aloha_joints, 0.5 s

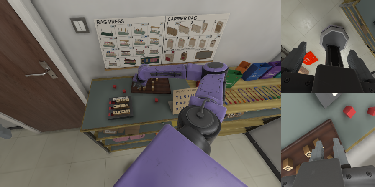R joints 78 85 84 108 -95 -62 -69, 511 -436 94, 41 -4 -91, 82 45 35, 25. L joints 151 41 54 106 98 110 -165, 427 176 406, 0 0 -100, 0 -100 0, 94. Torso joints 780. Head -46 51. Camera 103 -55 691, 44 -45 -78, -72 -69 0
[2.642, 0.723, 0.951, 1.849, 1.708, 1.919, -2.884, 1.00, 1.359, 1.489, 1.473, 1.893, -1.651, -1.082, -1.200, 0.26, 0.780, -0.807, 0.890]

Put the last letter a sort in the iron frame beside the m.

[2.642, 0.722, 0.951, 1.849, 1.708, 1.919, -2.884, 1.00, 1.348, 1.688, 1.382, 1.845, -1.809, -0.654, -0.460, 0.26, 0.780, -0.806, 0.890]
